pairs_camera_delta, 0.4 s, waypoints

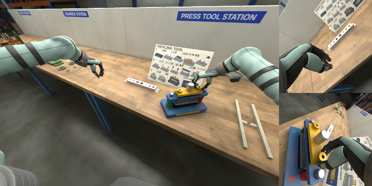R 330 -34 542, 3 73 68, -83 -36 43, 27, tips 13 19 104, 20 57 106, 5 59 105. L -225 -100 550, 3 73 68, -48 61 -63, 5, tips 13 -30 105, 20 -48 105, 5 -48 105. Base. Camera 518, -3 -73 -68

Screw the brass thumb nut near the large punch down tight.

R: position x=+0 y=+0 z=+0 rotation rx=-0.1 ry=-0.1 rz=+0.0 grip=-4 thumb thumb_x=+0 thumb_y=-1 thumb_z=+0 index index_x=+0 index_y=-2 index_z=+0 middle middle_x=+0 middle_y=-8 middle_z=+0 | L: position x=+0 y=+0 z=+0 grip=+1 thumb thumb_x=+0 thumb_y=+1 thumb_z=+0 index index_x=+0 index_y=-1 index_z=+1 middle middle_x=+0 middle_y=+0 middle_z=+1 | base forward=+0 left=+0 turn_left=+0.0
